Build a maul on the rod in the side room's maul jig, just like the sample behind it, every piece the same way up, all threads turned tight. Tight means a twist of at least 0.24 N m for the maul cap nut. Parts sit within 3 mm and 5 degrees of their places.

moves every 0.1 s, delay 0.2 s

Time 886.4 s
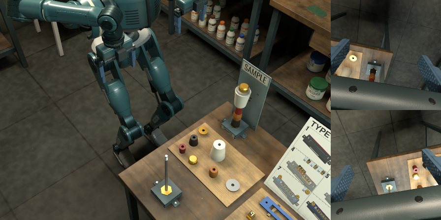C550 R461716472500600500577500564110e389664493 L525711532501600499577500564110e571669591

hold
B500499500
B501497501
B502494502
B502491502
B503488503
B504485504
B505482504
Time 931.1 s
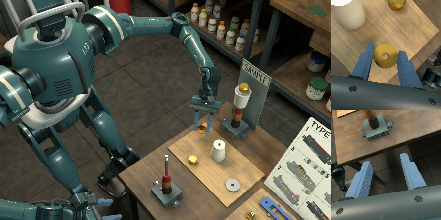C550 R464756367564565540553500415046e357729366 L534778457485582445404501527037e516730558

L474463458500508500500
L475463458500508500500
L477462458500508500500
L478461459500508500500
L479460460500508500500
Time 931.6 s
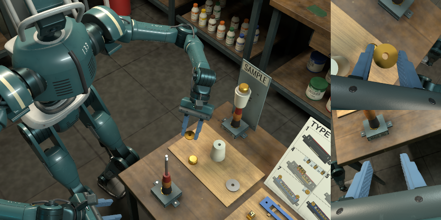C550 R464756367564565540553500415046e357729366 L520758434477583449409500541037e522728535

L480458460499508500500
L482457461499508500500
L484461466499507500500
L487466470499506500500
L491477479499504500500
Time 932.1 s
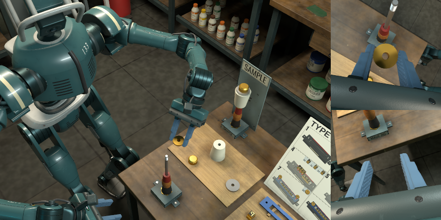C550 R464756367564565540553500415046e357729366 L510736413469582452416500554037e522718509

L495486487
L498494495500501500500
hold
L500500500
hold
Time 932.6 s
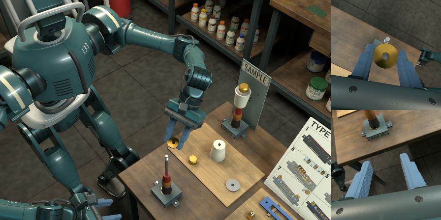C550 R464756367564565540553500415046e357729366 L507729406467582453418500558037e520713501

L500500499
L497501496
L493501492
L490503487
L489505485
L491506488
L495506494
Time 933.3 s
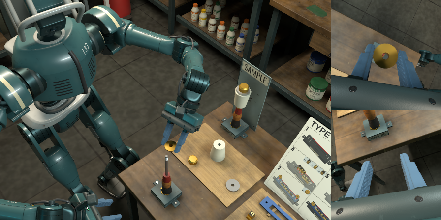C550 R464756367564565540553500415046e357729366 L504730402467582454419500558037e518713496

L498507498
L500507500
L500505500
L500503500
hold
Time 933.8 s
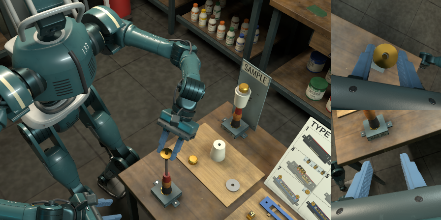C550 R464756367564565540553500415046e357729366 L502733399467582453418500558037e517715496

hold
hold
L500506500
L500513500
L500524500
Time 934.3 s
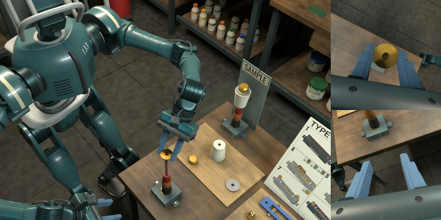C550 R464756367564565540553500415046e357729366 L502735399467582453418500558037e517716496

L500533500
L501538500
L501538500
L500532500
L500524500
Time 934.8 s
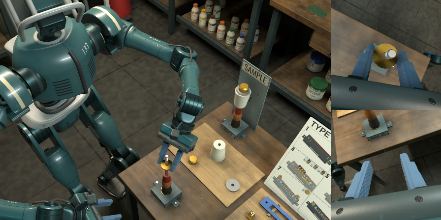C550 R464756367564565540553500415046e357729366 L502752399467582454419500558037e517725498

L500514500
L500507500
hold
hold
L501501500500500500519
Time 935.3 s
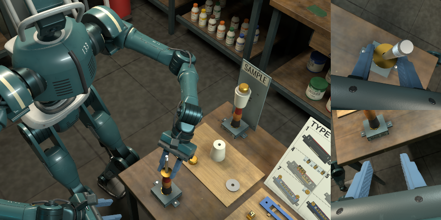C550 R464756367564565540553500415046e357729366 L502759399467582453419500558037e517728499

hold
L500501500
hold
L500497501
L502493504
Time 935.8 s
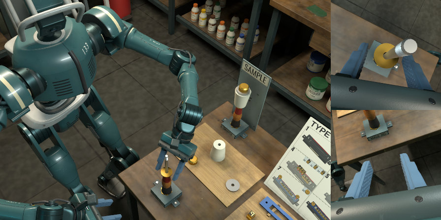C550 R464756367564565540553500415046e357729366 L502760399467582453419500558056e517729499

L508488509501499500500
L517485515503497500500
L528488521507494499516
L538498527512490498500
L547509533517486497500
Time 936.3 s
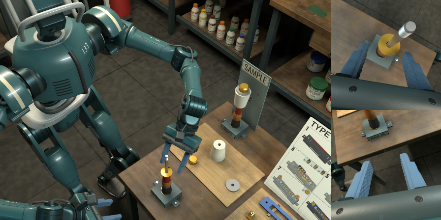C550 R464756367564565540553500415046e357729366 L509754406470585456416498554059e519725503

L551517537520482496500
L552520539521480495500
L552522542521479494500
L548521540518480493500
L543522537516481492500
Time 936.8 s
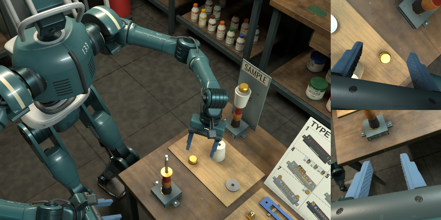C550 R464756367564565540553500415046e357729366 L536763426487598482403491521072e522719508

L532519528512485493500
L520514518508491495500
L510508509504496497500
hold
hold
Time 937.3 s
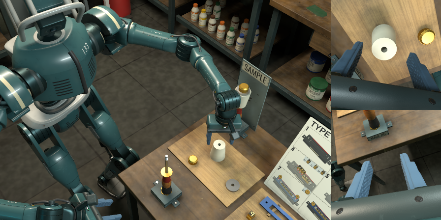C550 R464756367564565540553500415046e357729366 L551771440500600500400500497072e522718510

L500500500500500500500
hold
L500502500
L499507500
L499514500
L499521500
L499523500
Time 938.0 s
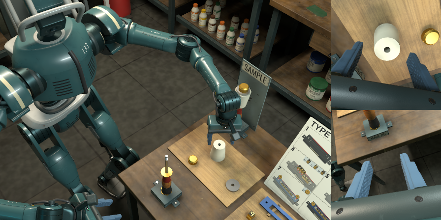C550 R464756367564565540553500415046e357729366 L551773440500600500400500496072e522720510

L499521500
L500515500
L500509500
L500505500
hold
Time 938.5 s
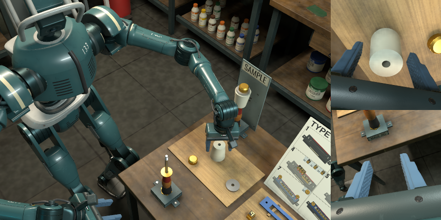C550 R464756367564565540553500415046e357729366 L551783440500600500400500496072e521724510

hold
L500500500
hold
L500500500500500500460
L500500500500500500460
L500500500500500500460
L500500500500500500460
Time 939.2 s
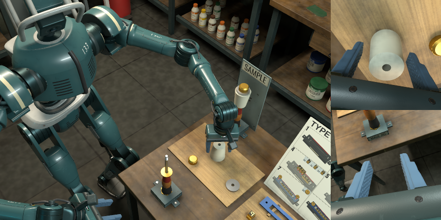C550 R464756367564565540553500415046e357729366 L551784440500600500400500496061e521724509

L500500500500500500460
L500500500500500500490
R502498501501500500500 L500498500500499500490
R505495503502500500500 L499493499500499500490
R511489508504501501526 L496486496497496501500
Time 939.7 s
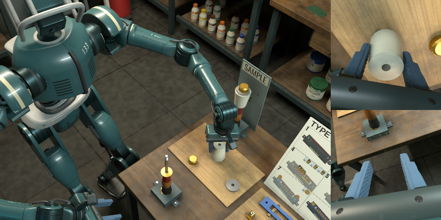C550 R464756367564565541553500415046e357729366 L551784440500600500400500496050e521724509

R520481515508502502500 L492479493492490502500
R528474521513502502500 L489476489486482504500
R534468525518503503500e536499496 L486475485480474508500
R537466526521504505500e540496497 L484476484476469512500
R539465528522503506500 L482475483474467516500
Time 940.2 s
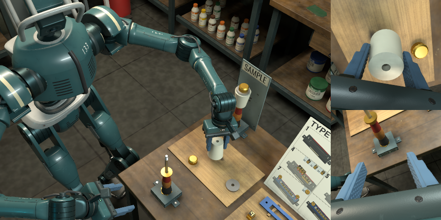C550 R476744376564558550550519415072e370729364 L546774435497598480405491471050e523724518

R539466529522503506500 L482476483474467520500
R539467528522502506500 L482475483474469523500
R539467528522502507500 L483473485474471527500e494514531
R539468529521501508500 L484472487474474530500e493514528
R537471527519500507500 L484471489475478532500
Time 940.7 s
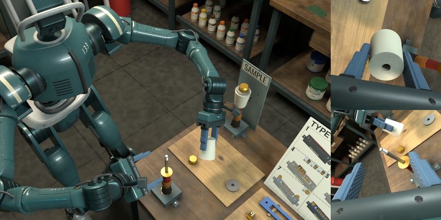C550 R498726391560541569541558430072e394726366 L537761426490572432448438441050e521731536

R532475524516500507500 L484471490475481535500
R525481519512500505500 L486468491476484537500
R516489513508500503500 L488467494476488538500
R508495507 L488466495476492539500
R503498502 L489466496476496539500
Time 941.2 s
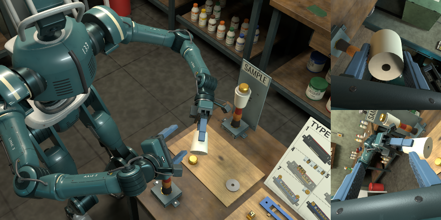C550 R513714403556528578533579448072e412722373 L529744421487524404521406474050e516741546

L490465496476500539500
L491466497476505539500
L493468496477508537500
L494471495479509532500
R499500500501500500500 L495477494483508524500
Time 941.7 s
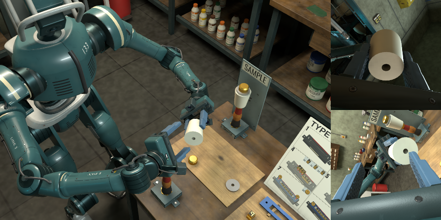C550 R514714404556527578533579449072e413722373 L524726419487470405581442507050e503763538

L496485495489505515500
L497492497495503508500
hold
L499499499
hold
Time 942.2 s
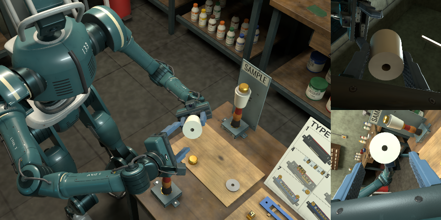C550 R514714404556527579533580450072e413722373 L522719416490451414594467508050e496770528

L500500499499500500500
L500500500
hold
R501501502
R503502505 L500499500
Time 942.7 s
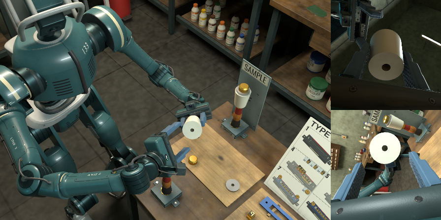C550 R514714404556527579533580450072e413722373 L522719416490450414594467508050e495770527

R507504510499501500500
R511506516
R512507518499501499500
R512507518499501499500
R511506517
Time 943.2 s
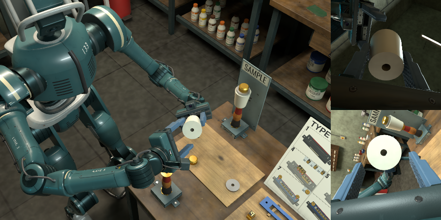C550 R518716410557527578533579448072e416724375 L522719416490450414594467508050e496770527

R510505514
R508504511
R506502507
R503501504
hold
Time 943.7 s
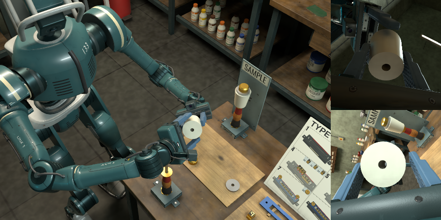C550 R523719417557528577533579448072e419725378 L522719416490450414594467508050e496770527

hold
R500499500500500500460
R500500500500500500460
R500500500500500500460
R500500500500500500460
R500500499500500500490
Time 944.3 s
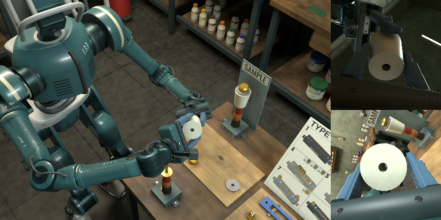C550 R523719418557528577533579448057e420725378 L522719416490450414594467508050e496770528

R500500499500500500490
R500500500500501500490
hold
hold
hold
hold
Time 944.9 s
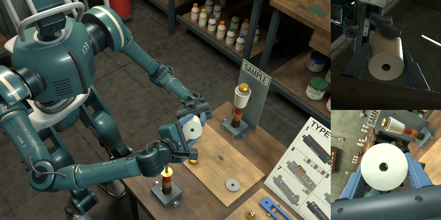C550 R523719418558527577532579448056e420725378 L522719416490450414594467508050e496770528

hold
L500499500500500500522
hold
hold
hold
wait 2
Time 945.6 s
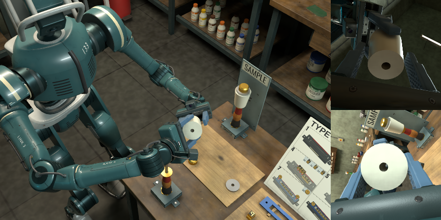C550 R523719417558528577532579447056e419725378 L522719416490450414594467508072e496770528

L500503504
L501506509
R497498498499499500500 L503512515501499499500e492506512
R494497495497499500500 L505520520502498497500
R488495490493500499500 L506526516505494491495
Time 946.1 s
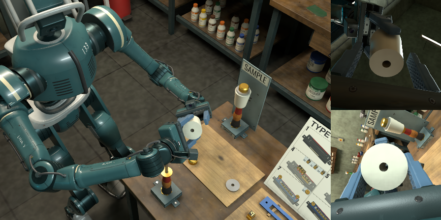C550 R523719417558528577532579447056e419724378 L522721419490450414594467508072e494772531

R481493485487499499500 L509529503510489482500
R475491480480498498500 L511530490516485474500
R472492476474497498500 L512531481521482467500
R472494476474496499500 L513528480522484465500
R476496479477496500500 L513523484521489468500
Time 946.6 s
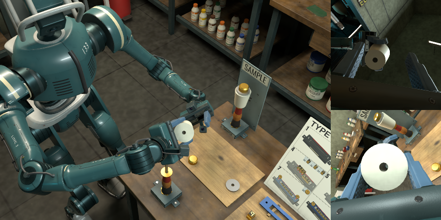C550 R514716409557545569535562430056e411715371 L527736421494471404576437514067e499767539

R479498482479495500500 L513522486520492472500e535454505
R479501484480495501500 L514521488519494473500e531453500
R479506485481494502500 L514520490519497473500e527454496
R480509487481494502500 L515519492520498473500e519466491
R481511489481493502500 L518522492523500471500e512478484
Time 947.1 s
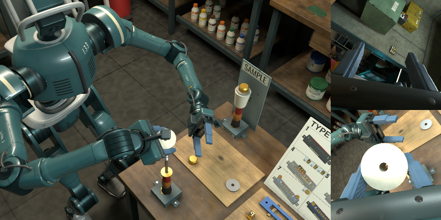C550 R501715399552570549542529414056e404706368 L534748412505509401527404493067e516743540

R482514492480493503500 L521525491527503466500e510481476
R487515495483494503500 L524528492531508464500
R493511499489496502500 L525528493534512464500
R498505501495498501500 L525527496534515467500
L525527499535518470500
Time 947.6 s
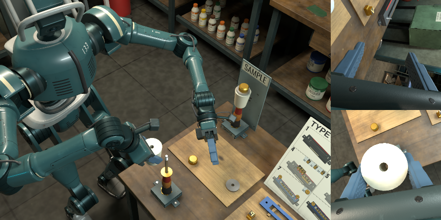C550 R492722394543586528552501415056e400703366 L545761408516549415467421448067e522731527

L525526501534520474500
L523524502531521478500
L518521503526518484500
L511515502517512490500
L506508501509507495500
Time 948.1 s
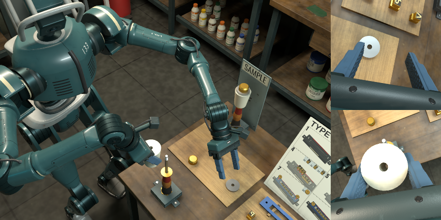C550 R492723395543587526553499415056e400703367 L559775408525583450421488440067e520722506

hold
L500500500
hold
hold
R503500502
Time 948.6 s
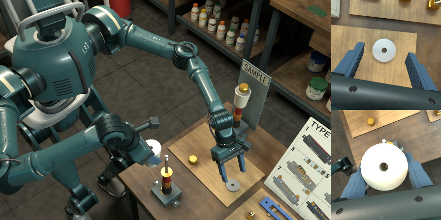C550 R492723395543587526553500415056e400703367 L561778409526587458415500447067e519722502

R508500505
R515501510
R520501513
R520502513
R517502511
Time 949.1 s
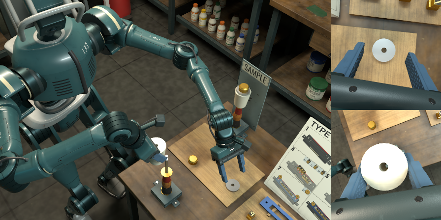C550 R498723398542587526553500415056e406702369 L561778409526587458415500447067e519722502

R510504506
R504506503
R501506501500499500500
R500505500
R500504500
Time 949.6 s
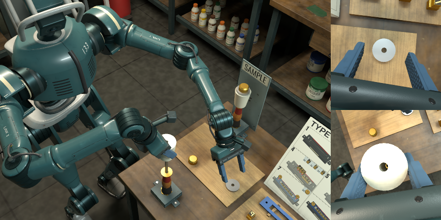C550 R503726402542587526554499416056e411703371 L561778409526587458415500447067e519722502

R500503500
hold
hold
hold
R499507499
R499517499
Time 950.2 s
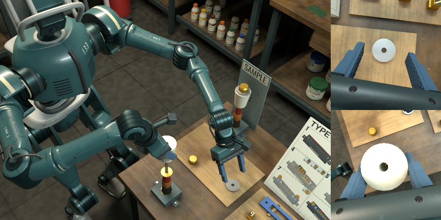C550 R503728402542587527554500416056e411704371 L561778409526587458415500447067e519722502

R500530500
R500538500
R500538500
R500531500
R500519499 L500500500
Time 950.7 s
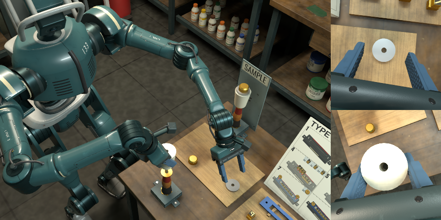C550 R503742402542587527554500416056e408712370 L561778409526587458415500447067e519722502

R500510500
R500503500
hold
hold
R500501500500500500516 L501505499
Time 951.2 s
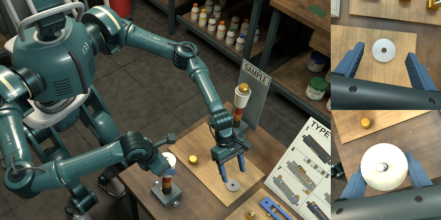C550 R503749402542587527554499416056e408715370 L561778409526587458415500447067e519722502

L501511498500500499500
R498496499 L502517497
R495490497 L503522496
R489483493 L502521495
R482479488 L501518496
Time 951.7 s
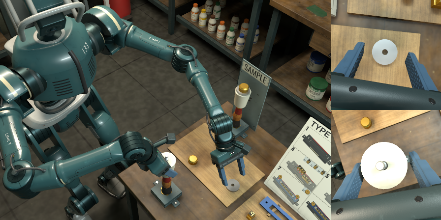C550 R502747401542587527554499416072e407714369 L562785408527586458415500447067e518725499

R474484480e475492490 L501511498
R467495473e464497488 L501507499
R461509467
R459519464
R458525463
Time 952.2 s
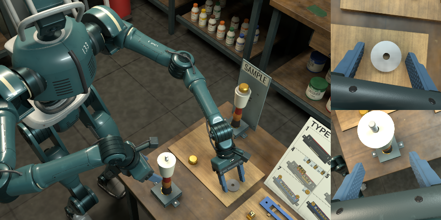C550 R487743389543586526554499416072e391712364 L562791406527586458415500447067e516728497

R458527463
R462524466
R467521471
R476514480
R486508488
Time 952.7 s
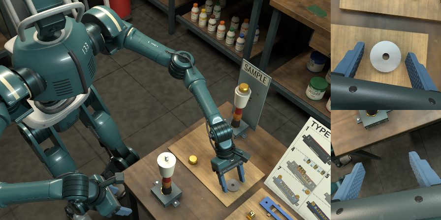C550 R465756370543586527554499416072e368718362 L562791406527586458415500447067e516728497

R494503494
hold
hold
hold
L500500500500500500460
L500500500500500500460
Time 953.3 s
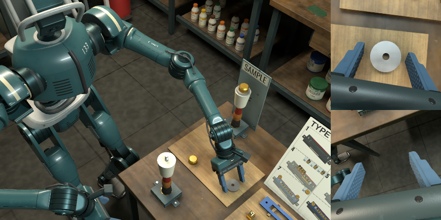C550 R462758367542587527554499416072e364718363 L562791406527586458415501447067e516728497

L500500500500500500460
L500500500500500500460
L500500500500500500460
L500500500500500500490
L500498500500500500490
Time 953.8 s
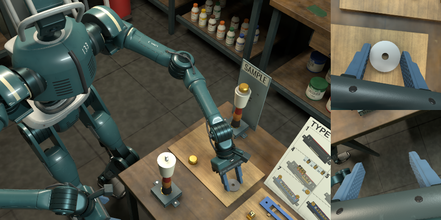C550 R462758367542587527554499416072e364718363 L562791406527586458415500447048e516728497

L499494501500500500490
L495484501501502500500
L489474503501504500500
L481465505501508501500
L472459508501512501500
L466456508502515501500
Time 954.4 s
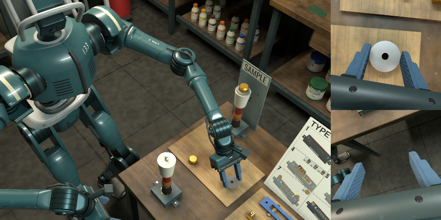C550 R462758367542587527554499416072e364718363 L559783407525587457413501450048e519723502

L462456509502516501500e508477519
L459457509501517501500
L458458509501518501500
L457460507501518501500
L455459505500518501500
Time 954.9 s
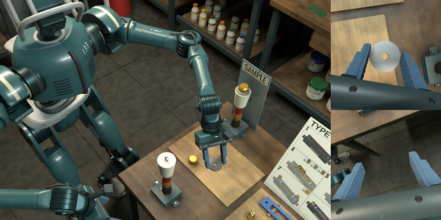C550 R462758367542587527554499416072e364718363 L539759412512588454403501477048e523712513

L455460502499517501500
R500500500 L455462499499517500500
L457466494499516500500
L461471491499514501500
L471479490499510501500
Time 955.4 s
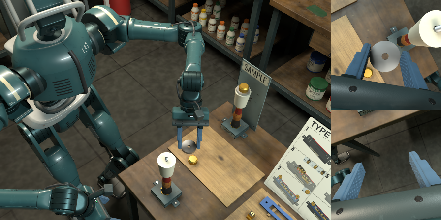C550 R462758367542587527554499416072e364718363 L516738413496588452400501509048e523705512

L482488492499506500500
L491494494499504500500
L497498498
L499500500
hold
